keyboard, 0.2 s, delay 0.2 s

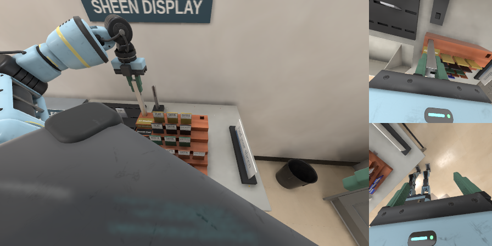R 361 243 40, 0 100 0, 84 0 -54, 110. L -207 292 475, -1 100 0, 100 1 -7, 20. Base. Head 33 47. Camera 587, 0 73 68, 100 0 0

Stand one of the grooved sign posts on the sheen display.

L> f5 x20
